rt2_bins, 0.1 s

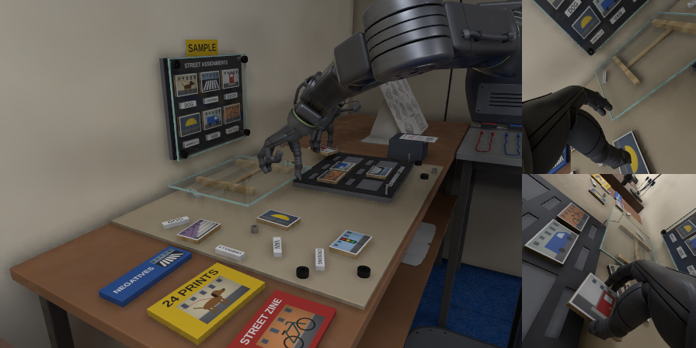R 546 -133 62, 0 -1 -100, 26 97 0, 51, tips 13 7 104, 20 71 105, 5 71 105, -8 34 48, -18 34 43. L 461 298 121, -1 0 -100, -100 -6 1, 63, tips 12 -2 105, 20 -77 106, 5 -77 105, -8 -34 55, -18 -33 50. Base. Camera 59 1018 394, 51 -80 -32, -85 -53 -2

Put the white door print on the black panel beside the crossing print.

0 116 138 128 128 128 153 138 128 128 128 128 128 128 128 128 128 128 128 128 128 128 128 128 128 128 128 128 128 57 128 128 128 128 128 128 128 128 128 128 128 128 128 128 128 128 128 128
